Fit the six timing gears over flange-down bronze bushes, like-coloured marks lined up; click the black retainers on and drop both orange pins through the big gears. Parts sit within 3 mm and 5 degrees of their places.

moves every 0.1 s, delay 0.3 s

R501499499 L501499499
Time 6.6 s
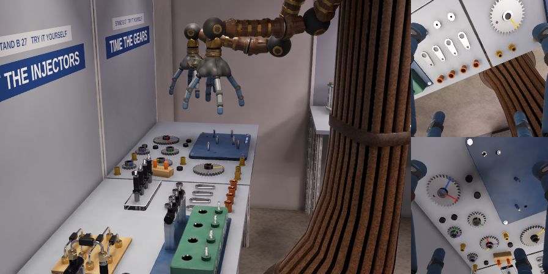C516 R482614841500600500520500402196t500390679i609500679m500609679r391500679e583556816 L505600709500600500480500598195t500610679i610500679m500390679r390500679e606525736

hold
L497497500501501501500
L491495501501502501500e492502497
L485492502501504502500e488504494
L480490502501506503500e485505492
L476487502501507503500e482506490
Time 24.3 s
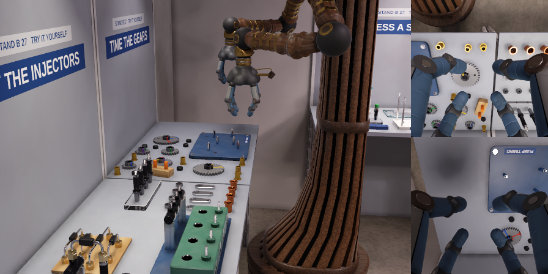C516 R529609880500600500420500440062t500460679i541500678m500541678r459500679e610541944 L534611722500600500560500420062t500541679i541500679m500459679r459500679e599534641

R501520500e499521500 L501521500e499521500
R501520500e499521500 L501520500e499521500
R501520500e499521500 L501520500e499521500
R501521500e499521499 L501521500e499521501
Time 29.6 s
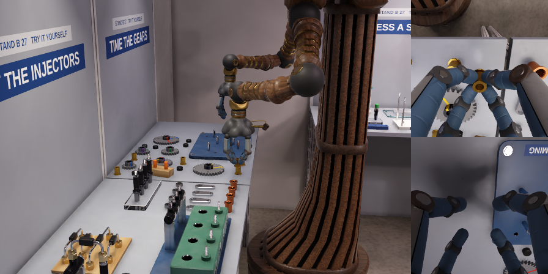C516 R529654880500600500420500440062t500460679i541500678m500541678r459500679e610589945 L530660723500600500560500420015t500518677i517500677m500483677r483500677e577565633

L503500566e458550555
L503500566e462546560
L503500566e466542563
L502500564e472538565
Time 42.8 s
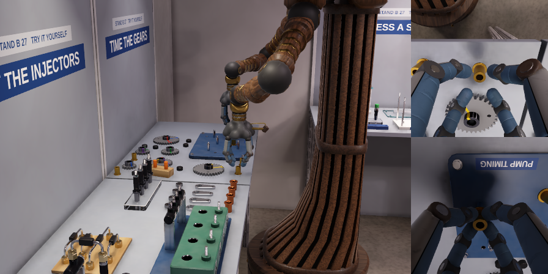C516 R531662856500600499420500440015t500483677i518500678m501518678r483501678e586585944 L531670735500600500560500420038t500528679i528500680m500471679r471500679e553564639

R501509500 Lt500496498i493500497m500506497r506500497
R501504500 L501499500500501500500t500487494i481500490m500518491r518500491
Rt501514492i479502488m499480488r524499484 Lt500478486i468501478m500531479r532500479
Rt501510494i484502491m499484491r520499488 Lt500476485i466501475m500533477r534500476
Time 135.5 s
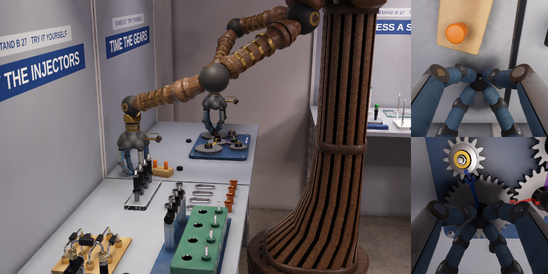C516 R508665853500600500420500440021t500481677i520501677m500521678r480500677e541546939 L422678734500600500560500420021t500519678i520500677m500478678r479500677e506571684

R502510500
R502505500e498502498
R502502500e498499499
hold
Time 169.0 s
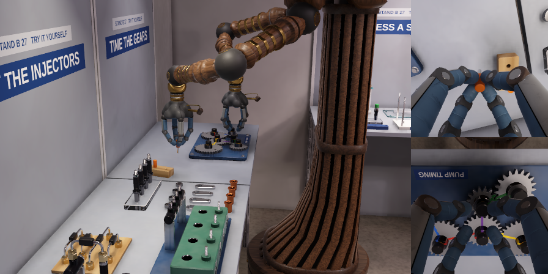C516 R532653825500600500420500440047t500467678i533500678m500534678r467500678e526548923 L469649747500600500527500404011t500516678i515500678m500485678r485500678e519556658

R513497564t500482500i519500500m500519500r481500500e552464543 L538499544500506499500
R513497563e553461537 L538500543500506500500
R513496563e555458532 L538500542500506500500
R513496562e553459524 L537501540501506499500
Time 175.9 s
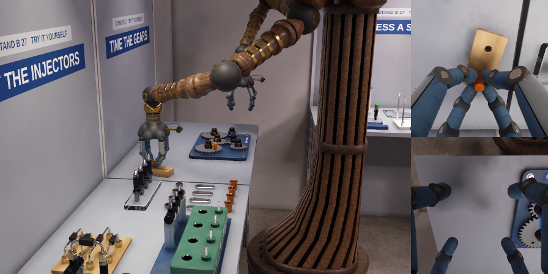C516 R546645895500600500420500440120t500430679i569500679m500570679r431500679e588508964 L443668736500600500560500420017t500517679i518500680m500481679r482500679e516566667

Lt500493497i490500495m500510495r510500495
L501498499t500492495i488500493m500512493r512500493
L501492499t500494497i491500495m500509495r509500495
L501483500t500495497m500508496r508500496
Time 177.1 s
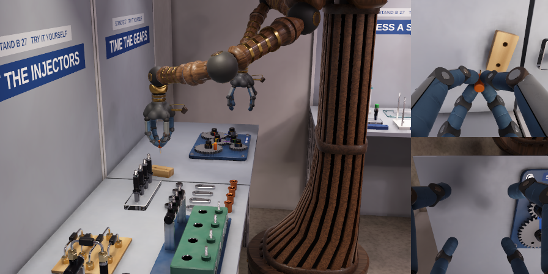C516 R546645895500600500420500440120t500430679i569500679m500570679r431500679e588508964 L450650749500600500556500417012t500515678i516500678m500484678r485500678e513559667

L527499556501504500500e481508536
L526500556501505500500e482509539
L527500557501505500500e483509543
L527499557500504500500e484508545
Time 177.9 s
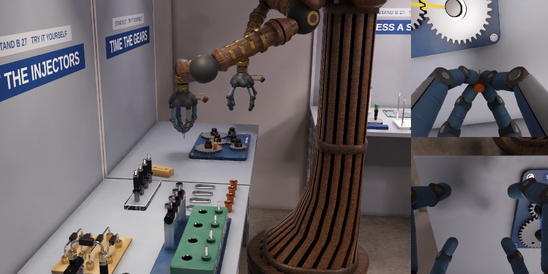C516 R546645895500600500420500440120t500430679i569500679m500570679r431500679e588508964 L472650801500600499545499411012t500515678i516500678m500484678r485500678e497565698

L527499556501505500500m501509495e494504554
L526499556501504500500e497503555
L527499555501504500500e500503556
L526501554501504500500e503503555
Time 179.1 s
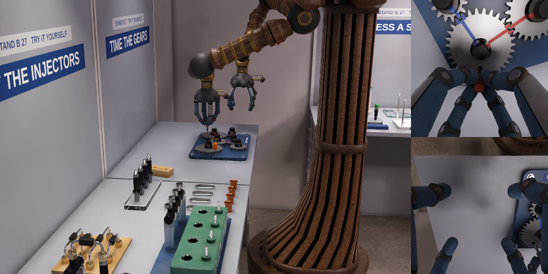C516 R546645895500600500420500440120t500430679i569500679m500570679r431500679e587509963 L499659858500600499529499404011t500515678i516500678m500484678r485500678e494571756

hold
hold
L499502498
L499505498
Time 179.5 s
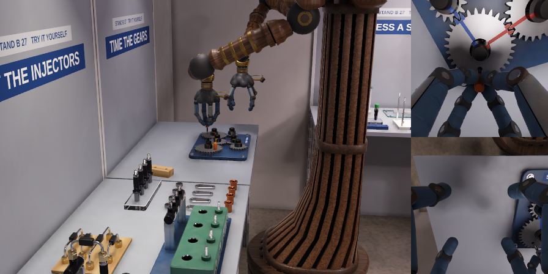C516 R546645895500600500420500440120t500430679i569500679m500570679r431500679e587508963 L499659858500600500529500404011t500515678i516500678m500484678r485500678e495572755

L500508498
L501510499
L501511499
L501511499
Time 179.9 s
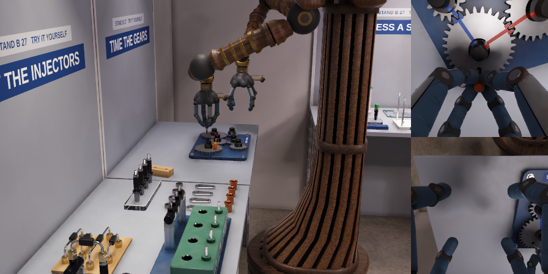C516 R546645895500600500420500440120t500430679i569500679m500570679r431500679e587508964 L498661858500600500529499404011t500515678i516500678m500484678r485500678e495572755

L501510499
L501507499
L501503499501500501500
hold
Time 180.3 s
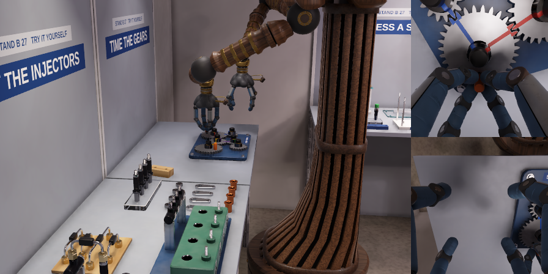C516 R546645895500600500420500440120t500430679i569500679m500570679r431500679e587508964 L498666858500600499529499404011t500515678i516500678m500484678r485500678e496575756

Lt500494496i491499495m500509495r509499495
hold
L500499499t500495498i493499497m500506497r507500497
L500500499t500499500i498500499m500502499r502500499e499497504
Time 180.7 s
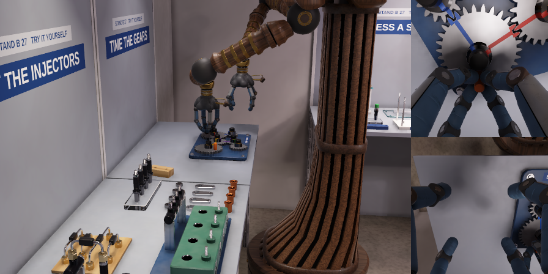C516 R546645895500600500420500440120t500430679i569500679m500570679r431500679e587508964 L498668858500600500529500404011t500515678i516500678m500484678r485500678e497576755

Lt500501500i501500500m500499500r499500500
Lt500502500i501500500m500499500r499500500
L501497498t500502500i502500500m500498500r498500500
L501491498t500502500i502500500m500498500r497500500
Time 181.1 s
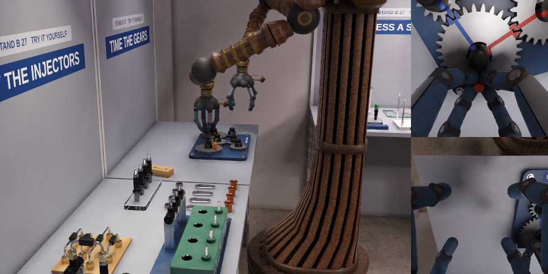C516 R546645895500600500420500440120t500430679i569500679m500570679r431500679e587508964 L498668858500600500529500404013t500516679i516500679m500484678r484500678e497575756

L501483499t500506500i506500500m500494500r494500500
L501469498t500511500i511500500m500489500r489500500
L503458493t500516500i516500500m500484500r484500500e490483494
L510463475500499499500t500518500i519500500m500481500r481500500e489486478
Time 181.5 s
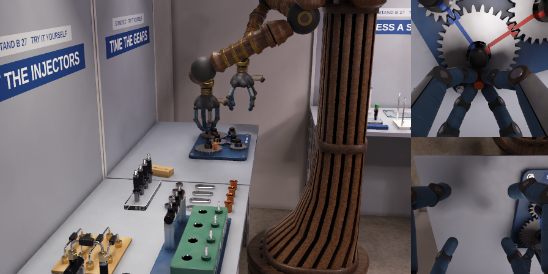C516 R546645895500600500420500440120t500430679i569500679m500570679r431500679e587509964 L498665858500600500529500404017t500518678i518500679m500481678r482500678e496575755

L515474456499498499500t500519501i520500501m500480501r480500501e492494461
L518486445499498500500t500518501i520500501m500480501r480500501e497501451
L520494441500498500500t500518500i519500500m500480500r480500500e501504448
L521497441499498499500t500518500i519500500m500481500r481500500e504504447
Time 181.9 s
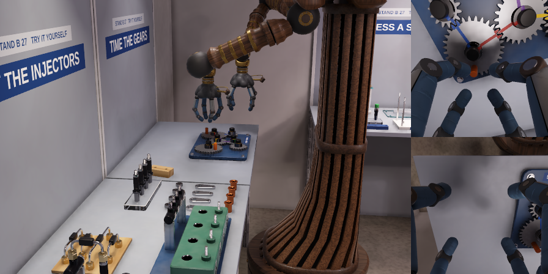C516 R546646895500600500420500440120t500430679i569500679m500570679r431500679e587509963 L500650851500600501530501405053t500537678i535500678m500464678r465500678e492569749

L521497441499498499500t500518500i519500500m500481500r481500500e507503448
L521497442499498499500t500513500i515500500m500486500r486500500e509501447
L521498442499498499500e512499448
L519497445499498499500e513497451
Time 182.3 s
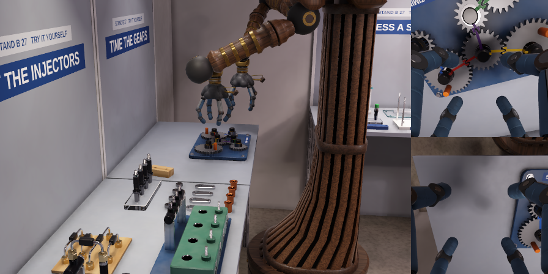C516 R546645895500600500420500440120t500430679i569500679m500570679r431500679e588508963 L509647826499600501533501406098t500559679i558500679m500441679r442500679e492570725

L517498451499498499500t500501500e513495456
L513499464e511497469
L508499478
L504500490
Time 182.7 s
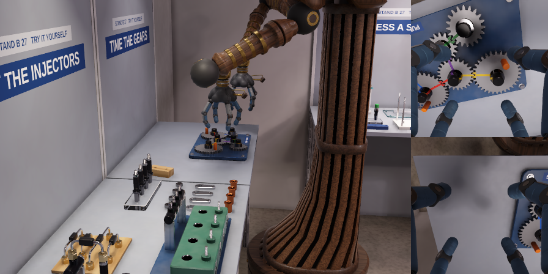C516 R546646895500600500420500440120t500430679i569500679m500570679r431500679e588508964 L517646802499600501536502407119t500569679i569500679m500431679r431500679e497570702

L502500497499499500500
L501500499
hold
hold
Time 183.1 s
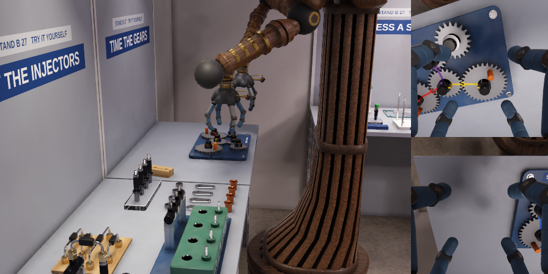C516 R546645895500600500420500440120t500430679i569500679m500570679r431500679e588508964 L520645794500600501537501407119t500569679i570500679m500431679r431500679e501569691

hold
hold
hold
hold
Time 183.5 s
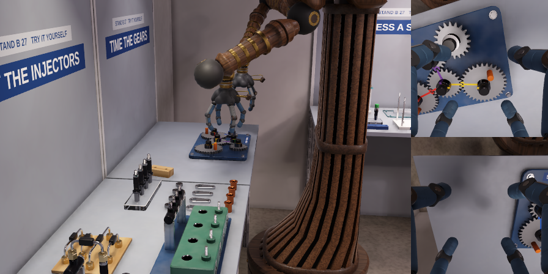C516 R546645895500600500420500440120t500430679i569500679m500570679r431500679e588508964 L520645794500600500537500407119t500569679i570500679m500431679r431500679e501569692

hold
hold
hold
hold
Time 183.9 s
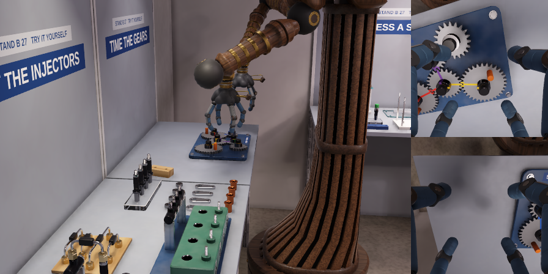C516 R546645895500600500420500440120t500430679i569500679m500570679r431500679e588508964 L520645794500600500537500407119t500569679i570500679m500431679r431500679e501569692

done
